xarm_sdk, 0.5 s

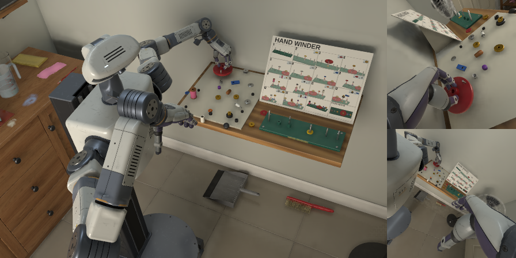R 299 -117 458, -1 0 -100, 18 98 0, 96, tips 15 -12 123, 21 106 124, 4 106 125, -13 107 122, -28 104 102. L 144 753 61, 0 0 -100, -99 11 0, 18, tips 15 -29 124, 24 -61 126, 6 -62 125, -10 -42 57, -22 -41 52. Base. Camera 680 -744 1186, -32 64 -70, 93 36 -9
right.set_servo_cartesian([298.8, -116.9, 458.0, -179.8, -0.4, 169.4])
right.set_gripper_position(850)
right.move_thumb(15.0, -12.0, 123.1)
right.move_index(21.1, 105.6, 124.2)
right.move_middle(4.0, 106.3, 125.3)
right.move_ring(-12.5, 106.7, 121.6)
right.move_little(-28.1, 104.4, 102.2)
left.set_servo_cartesian([144.0, 753.0, 60.5, 180.0, 0.0, -96.1])
left.set_gripper_position(156)
left.move_thumb(15.3, -29.2, 124.1)
left.move_index(23.8, -61.5, 125.8)
left.move_middle(5.9, -62.2, 125.0)
left.move_ring(-10.1, -41.5, 56.8)
left.move_little(-21.5, -41.1, 51.6)
base.move(0.0, 0.0, 0.0)

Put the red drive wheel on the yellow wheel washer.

right.set_servo_cartesian([299.1, -117.9, 457.8, -179.8, -0.4, 169.4])
left.set_servo_cartesian([250.7, 660.5, 119.3, 180.5, -0.4, -96.8])
left.set_gripper_position(20)
left.move_thumb(18.3, -51.2, 117.2)
left.move_index(21.8, -49.5, 121.8)
left.move_middle(5.9, -52.2, 120.9)
left.move_ring(-10.7, -42.2, 56.1)
left.move_little(-21.5, -42.1, 50.6)
base.move(0.0, -0.1, 0.0)
